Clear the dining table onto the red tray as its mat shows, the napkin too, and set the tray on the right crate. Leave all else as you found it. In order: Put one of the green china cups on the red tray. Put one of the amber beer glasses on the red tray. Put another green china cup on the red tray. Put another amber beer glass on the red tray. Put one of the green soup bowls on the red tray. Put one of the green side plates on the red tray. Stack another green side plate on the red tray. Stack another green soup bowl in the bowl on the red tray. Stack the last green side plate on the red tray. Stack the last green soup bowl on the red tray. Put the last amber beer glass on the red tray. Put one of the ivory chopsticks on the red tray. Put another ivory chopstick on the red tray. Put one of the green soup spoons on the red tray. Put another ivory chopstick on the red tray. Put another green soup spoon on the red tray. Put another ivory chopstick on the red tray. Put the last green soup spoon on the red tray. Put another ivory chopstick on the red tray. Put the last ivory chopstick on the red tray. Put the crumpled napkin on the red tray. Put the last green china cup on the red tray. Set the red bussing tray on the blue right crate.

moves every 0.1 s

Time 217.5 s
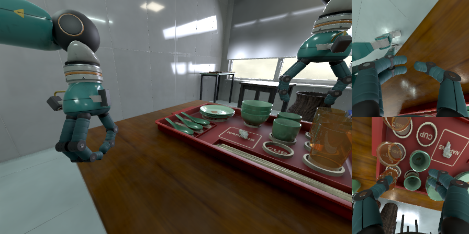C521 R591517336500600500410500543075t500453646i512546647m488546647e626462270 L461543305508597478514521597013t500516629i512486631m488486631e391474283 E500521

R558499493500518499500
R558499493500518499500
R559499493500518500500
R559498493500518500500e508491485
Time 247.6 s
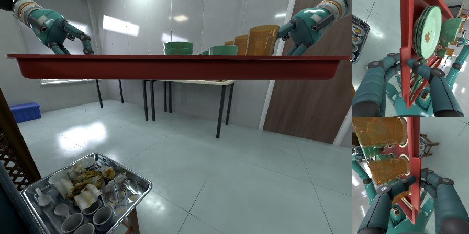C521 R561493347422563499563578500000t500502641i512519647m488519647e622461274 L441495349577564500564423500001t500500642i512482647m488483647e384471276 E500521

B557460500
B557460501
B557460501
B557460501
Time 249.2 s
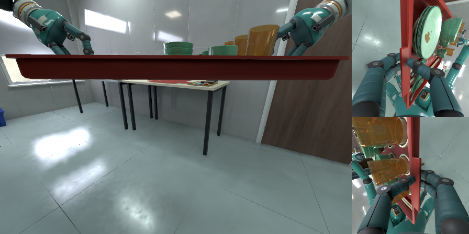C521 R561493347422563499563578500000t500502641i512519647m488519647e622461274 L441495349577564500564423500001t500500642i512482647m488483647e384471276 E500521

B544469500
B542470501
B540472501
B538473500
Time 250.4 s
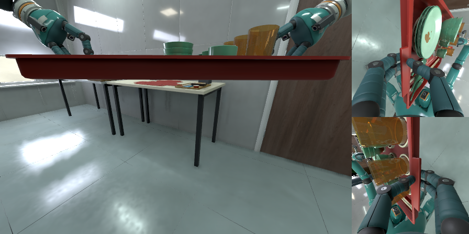C521 R561493347422563499563578500000t500502641i512519647m488519647e622461274 L441495349577564500564423500001t500500642i512482647m488483647e384471276 E500521

B517488500
B515490500
B512492500
B509493500
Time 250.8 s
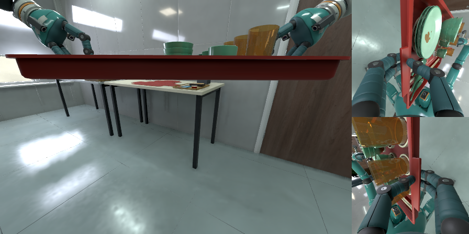C521 R561493347422563499563578500000t500502641i512519647m488519647e622461274 L441495349577564500564423500001t500500642i512482647m488483647e384471276 E500521

B506495500
B504497500
B502500500
B504502502
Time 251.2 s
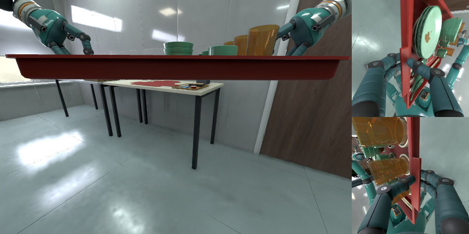C521 R561493347422563499563578500000t500502641i512519647m488519647e622461274 L441495349577564500564423500001t500500642i512482647m488483647e384471276 E500521

B510505505
B518507508
B524510511
B530513513
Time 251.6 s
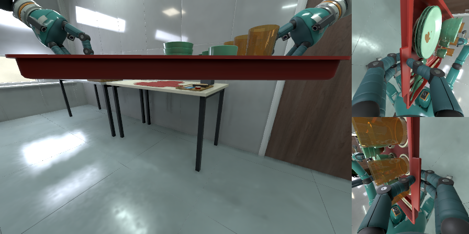C521 R561493347422563499563578500000t500502641i512519647m488519647e622461274 L441495349577564500564423500001t500500642i512482647m488483647e384471276 E500521

B536516516
B541518519
B546520521
B551523523
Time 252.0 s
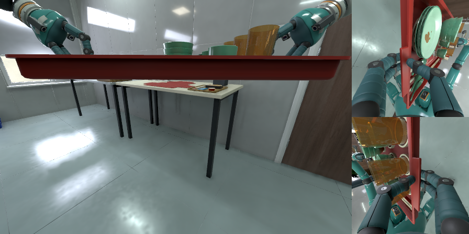C521 R561493347422563499563578500000t500502641i512519647m488519647e622461274 L441495349577564500564423500001t500500642i512482647m488483647e384471277 E500521

B555525525
B557526526
B560527527
B562528528
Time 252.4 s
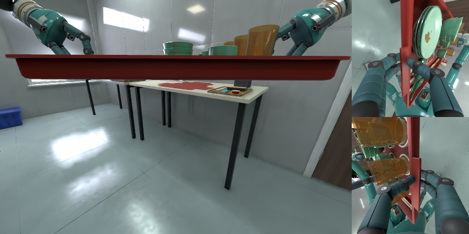C521 R561493347422563499563578500000t500502641i512519647m488519647e622461274 L441495349577564500564423500001t500500642i512482647m488483647e384471276 E500521

Rt500513493m500469484 B564529529
B565530530
B565530530
B564529529
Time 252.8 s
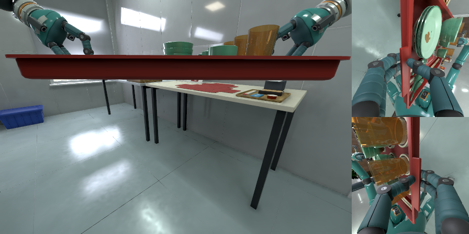C521 R561493347422563499563578500000t500502641i512519647m488519647e622461274 L441495349577564500564423500001t500500642i512482647m488483647e384471276 E500521

B563528529
B561528528
B559527527
B556525525
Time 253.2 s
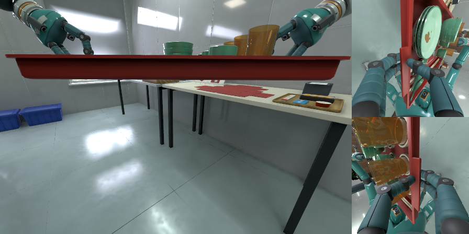C521 R561493347422563499563578500000t500502641i512519647m488519647e622461274 L441495349577564500564423500001t500500642i512482647m488483647e384471276 E500521

B552523524
B547521522
B543519520
B538517517
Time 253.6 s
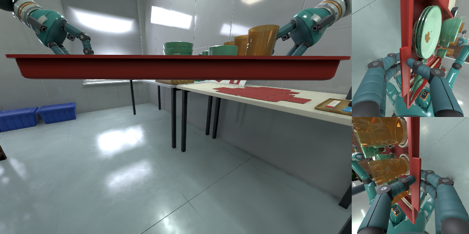C521 R561493347422563499563578500000t500502641i512519647m488519647e622461274 L441495349577564500564423500001t500500642i512482647m488483647e384471276 E500521

B532514514
B526511512
B520509509
B514506506
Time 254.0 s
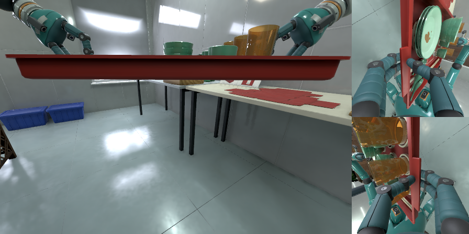C521 R561493347422563499563578500000t500502641i512519647m488519647e622461274 L441495349577564500564423500001t500500642i512482647m488482647e384471276 E500521

B507503503
hold
hold
hold
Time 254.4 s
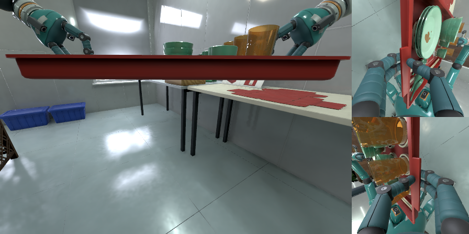C521 R561493347422563499563578500000t500502641i512519647m488519647e622461274 L441495349577564500564423500001t500500642i512482647m488483647e384471277 E500521

L499497499501500501500
hold
hold
L500496498501500502500
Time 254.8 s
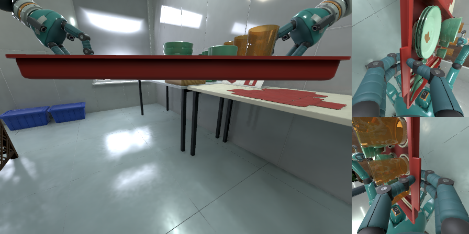C521 R561493347422563499563578500000t500502641i512519647m488519647e622461274 L441495349577564500564423500001t500500642i512482647m488483646e384471276 E500521

hold
hold
hold
R501496499500500500500
B503502500
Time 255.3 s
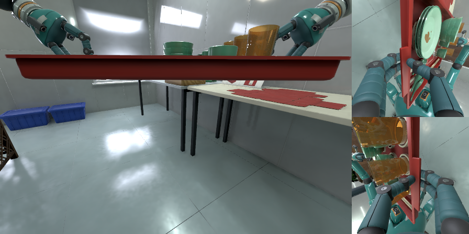C521 R561493347422562499562578500000t500502641i512519647m488519647e622461274 L441495349577564500564423500001t500500642i512482647m488483647e384471276 E500521

B506504500
L498498500 B510505500
B513507501
B516509501
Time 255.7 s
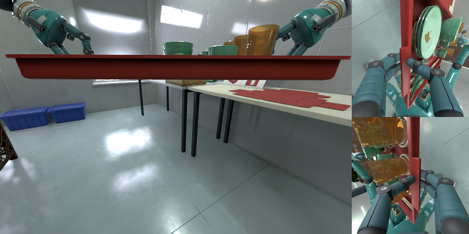C521 R561492347421562499562579500000t500502641i512519647m488519647e622461274 L441495349577564500564423500001t500500642i512482647m488483647e384471276 E500521

B518511501
B521513501
B525514501
B528516501
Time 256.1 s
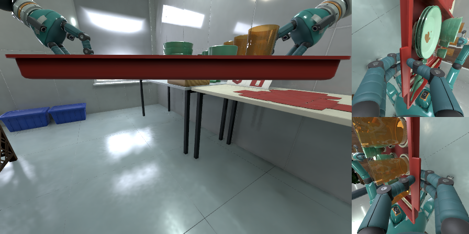C521 R561492347422562499562578500000t500502641i512519647m488519647e622461275 L441495349577564500564423500001t500500642i512482647m488483647e384471276 E500521

B531517501
B533519501
Rt500512493m500469483 B536521501
B539522501
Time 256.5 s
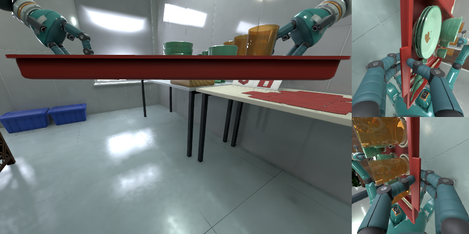C521 R561492347421562499562579500000t500502641i512519647m488519647e622461274 L441495349577564500564423500001t500500642i512482647m488483647e384471276 E500521

R500497499 B541524502
B543525502
B546526502
B548528502
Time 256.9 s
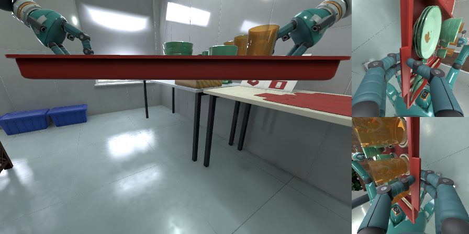C521 R561492347422562499562578500000t500502641i512519647m488519647e622461274 L441495349577564500564423500001t500500642i512482647m488483647e384471276 E500521

B550529502
B552530502
B554531502
B556532502
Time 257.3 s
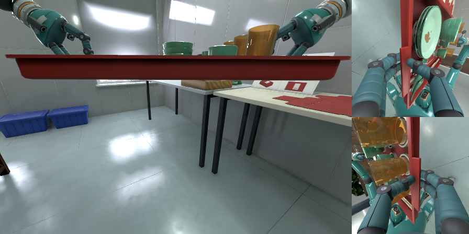C521 R561493347422562499562579500000t500502641i512519647m488519647e622461274 L441495349577564500564423500001t500500642i512482647m488483647e384471276 E500521

B558533502
L499497499 B559534502
B560535502
B561535502
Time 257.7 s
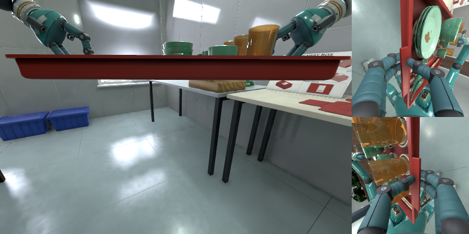C521 R561493347422562499562578500000t500502641i512519647m488519647e622461274 L441495349577564500564423500001t500500642i512482647m488483646e384471276 E500521

B562536502
B564537503
B564537503
B564537502
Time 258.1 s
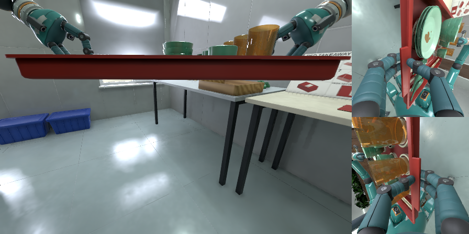C521 R561493347422562499562578500000t500502641i512519647m488519647e622461274 L441495349577564500564423500001t500500642i512482647m488483647e384471276 E500521

B565537502
B566537503
B565538503
B565538502
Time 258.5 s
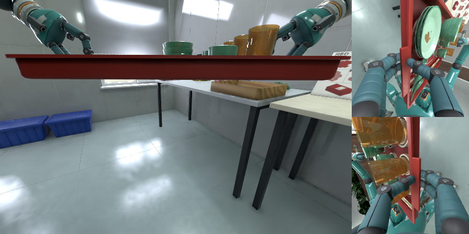C521 R561493347421562499562579500000t500502641i512519647m488519647e622461274 L441495349577564500564423500001t500500642i512482647m488483647e384471276 E500521

B565538502
B565537502
B564537503
B563536503
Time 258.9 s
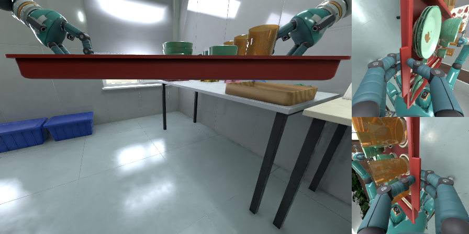C521 R561493347422562499562578500000t500502641i512519647m488519647e622461274 L441495349577564500564423500001t500500642i512482647m488483647e384471276 E500521

B563536502
B562536502
B561535502
B559534502
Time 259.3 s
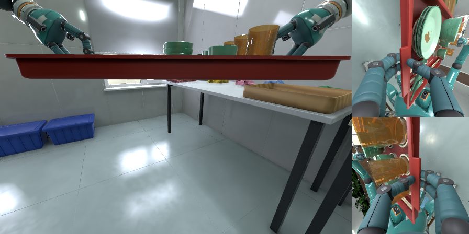C521 R561493347422562499562578500000t500502641i512519647m488519647e622461274 L441495349577564500564423500001t500500642i512482647m488483646e384471276 E500521

B558533502
B556533503
B555532503
B553530502
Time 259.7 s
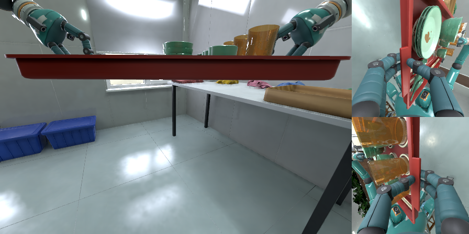C521 R561493347422562499562578500000t500502641i512519647m488519647e622461274 L441495349577564500564423500001t500500642i512482647m488483646e384471276 E500521

B551529501
B549528502
B546527502
B544526502
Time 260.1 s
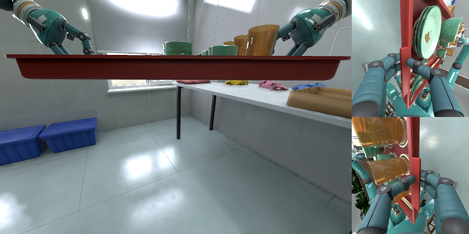C521 R561493347422562499562578500000t500502641i512519647m488519647e622461274 L441495349577564500564423500001t500500642i512482647m488483646e384471276 E500521

B542524501
Rt500512494i500469483 B540523501
B537521501
B534520502
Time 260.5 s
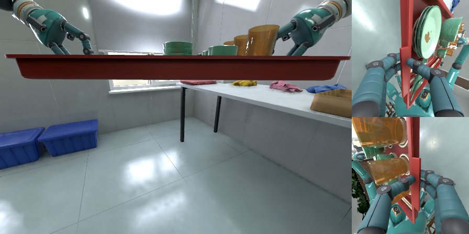C521 R561493347422562499562578500000t500502641i512519647m488519647e622461274 L441495349577564500564423500001t500500642i512482647m488483647e384471276 E500521

B531518502
B529516501
B526515501
B523513501
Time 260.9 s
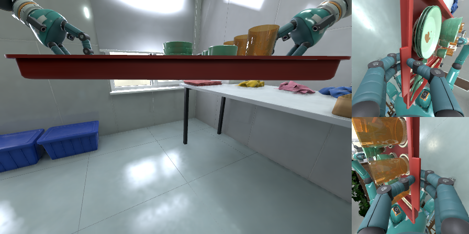C521 R561493347421562499562579500000t500502641i512519647m488519647e622461274 L441495349577564500564423500001t500500642i512482647m488483647e384471276 E500521

B520511501
B517510500
B513508500
B510506500
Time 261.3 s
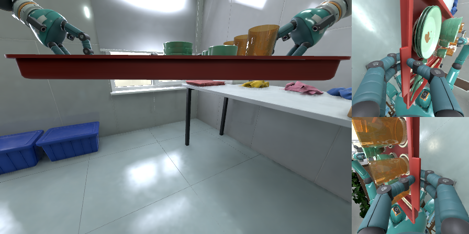C521 R561493347421562499562579500000t500502641i512519647m488519647e622461274 L441495349577564500564423500001t500500642i512482647m488483647e384471276 E500521

B507504501
B504502500
hold
hold
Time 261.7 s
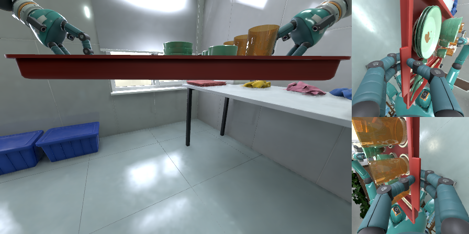C521 R561493347421562499562579500000t500502641i512519647m488519647e622461274 L441495349577564500564423500001t500500642i512482647m488483646e384471276 E500521

hold
hold
hold
R501496499500500500500
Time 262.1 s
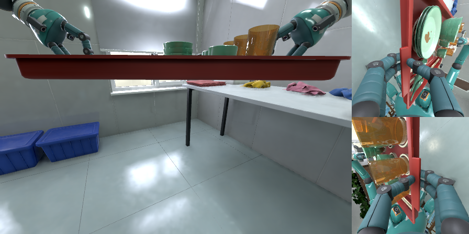C521 R561493347421562499562579500000t500502641i512519647m488519647e622461274 L441495349577564500564423500001t500500642i512482647m488483647e384471276 E500521

B502501500
B505503501
B509505502
B512507503
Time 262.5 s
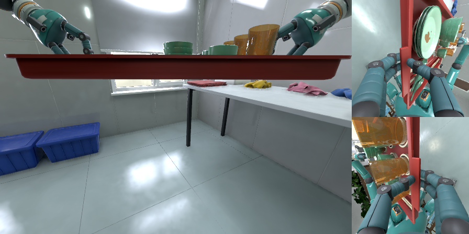C521 R562492347421561499561579500000t500502641i512519647m488519647e622462274 L441495349577564500564423500001t500500642i512482647m488483646e383471276 E500521

B515508503
B517510504
B520512504
R500497499 B523513505
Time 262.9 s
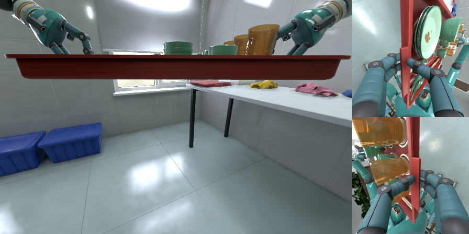C521 R562492347421561499561579500000t500502641i512519647m488519647e622462274 L441495349577564500564423500001t500500642i512482647m488483646e383471276 E500521

B527515506
B529517507
B532518507
B534520507
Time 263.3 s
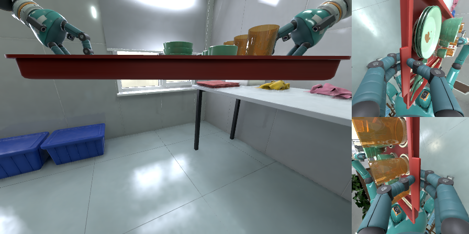C521 R562493347421561499561579500000t500502641i512519647m488519647e622462274 L441495349577564500564423500001t500500642i512482647m488483646e384471276 E500521

B537521508
B539523509
B542524509
B544525509
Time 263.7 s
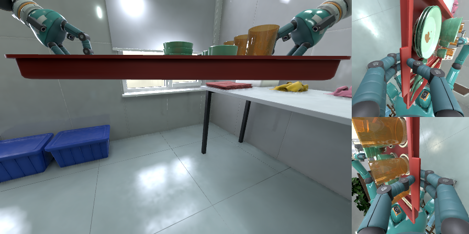C521 R562492347421561499561579500000t500502641i512519647m488519647e622462274 L441495349577564500564423500001t500500642i512482647m488483646e384471276 E500521

B546527510
B549528511
B551529511
B552530511
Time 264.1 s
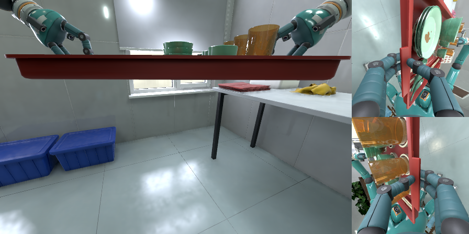C521 R562492347421561499561579500000t500501641i512519647m488519647e622462274 L441495349577564500564423500001t500500642i512482647m488483646e384471276 E500521

B554531512
B556533512
B557534512
B559534513
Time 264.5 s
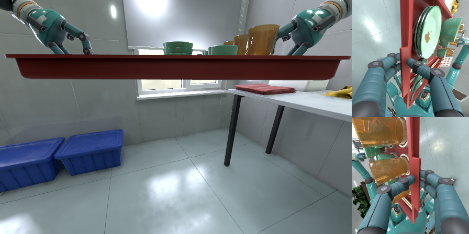C521 R562493347421561499561579500000t500502641i512519647m488519647e622462274 L441495349577564500564423500001t500500642i512482647m488483646e384471276 E500521

B560534513
B561535513
B562536514
B563537514
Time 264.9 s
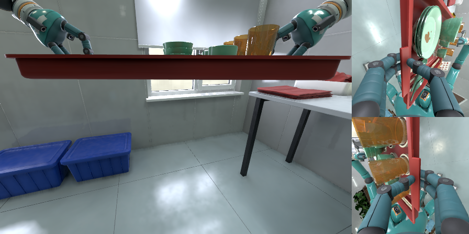C521 R562493347421561499561579500000t500502641i512519647m488519647e622462274 L441495349577564500564423500001t500500642i512482647m488483646e383471276 E500521

B564538514
B564538514
B564538514
B565537514
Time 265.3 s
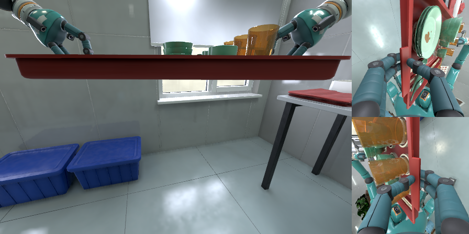C521 R562493347421561499561579500000t500501641i512519647m488519647e622462274 L441495349577564500564423500001t500500642i512482647m488483646e384471276 E500521

B566538514
B565538514
B565538514
B565538515
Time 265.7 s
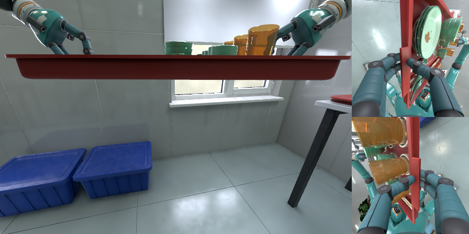C521 R562493347421561499561579500000t500502641i512519647m488519647e619462278 L441495349577564500564423500001t500500642i512482647m488483646e381471279 E500521

B564538514
B564537514
B563536514
B562536514
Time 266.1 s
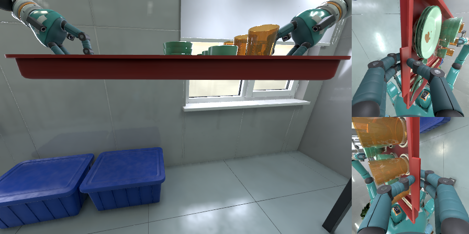C521 R562493347421561499561579500000t500501641i512519647m488519647e622462274 L441495349577564500564423500001t500500642i512482647m488483646e384471276 E500521

B561536513
B561535513
B559534513
B558533513
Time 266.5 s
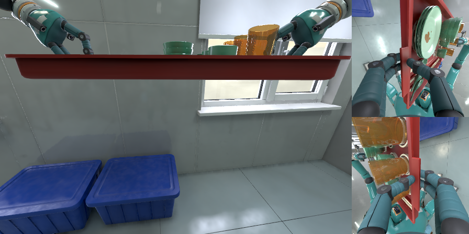C521 R562493347421561499561579500000t500501641i512519647m488519647e622461274 L441495349577564500564423500001t500500642i512482647m488483646e384471276 E500521

B556533512
B554532512
B553531511
B551529511
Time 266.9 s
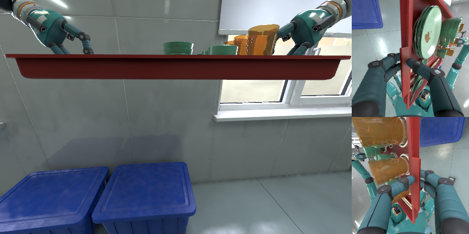C521 R562492347421561499561579500000t500501641i512519647m488519647e622462274 L441495349577564500564423500001t500500642i512482647m488483646e384471276 E500521

B549528511
B547527510
B545526509
B542525509
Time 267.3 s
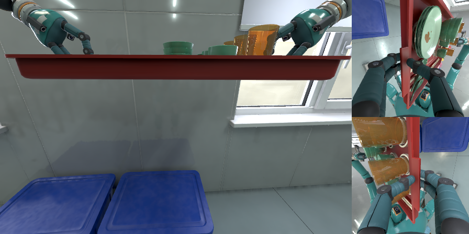C521 R562493347421561499561579500000t500501641i512519647m488519647e622462274 L441495349577564500564423500001t500500642i512482647m488483646e384471276 E500521

B540523509
B538521509
B535520508
B532519507
